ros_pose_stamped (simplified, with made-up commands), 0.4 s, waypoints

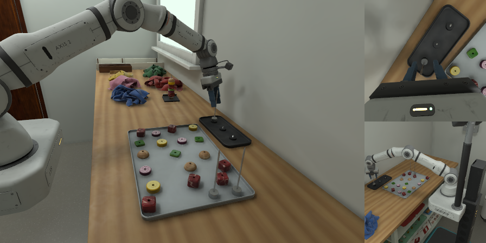R 772 204 103, 20 -22 -96, -76 -65 -1, 42. Base. Camera 334 -575 412, 31 85 -42, 94 -33 4
pose: {position: {x: 0.7723, y: 0.2038, z: 0.1030}, orientation: {x: 0.899, y: -0.411, z: 0.136, w: 0.058}}
gripper: {position: 0.0422}
base: {forward: 0.0000, left: 0.0000, turn_left: 0.000}

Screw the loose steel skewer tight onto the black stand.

pose: {position: {x: 0.7732, y: 0.2066, z: 0.0862}, orientation: {x: 0.970, y: -0.151, z: 0.188, w: 0.026}}
